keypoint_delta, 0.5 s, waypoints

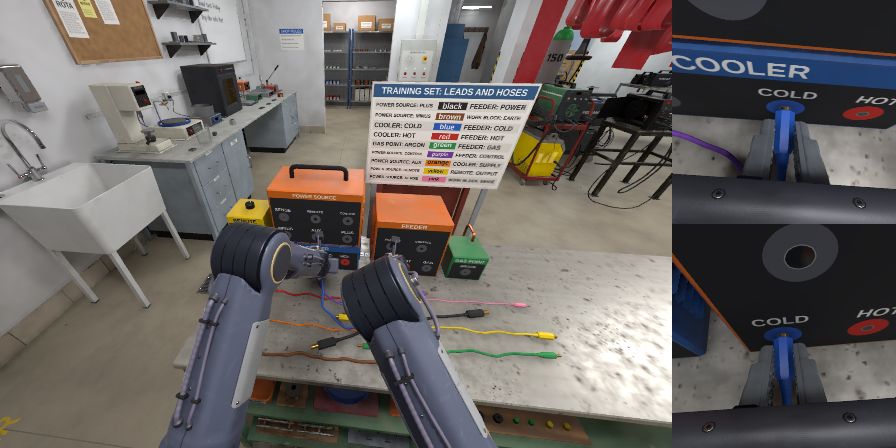R 170 637 604, 6 71 70, 99 1 -10, 15. L -39 640 625, 8 72 69, 99 0 -11, 15. Base. Camera 690, 0 59 81, 100 0 0

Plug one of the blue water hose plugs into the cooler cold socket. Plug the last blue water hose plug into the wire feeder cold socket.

R502500514517498501487497504 L502499515485497505515497502 B500500500
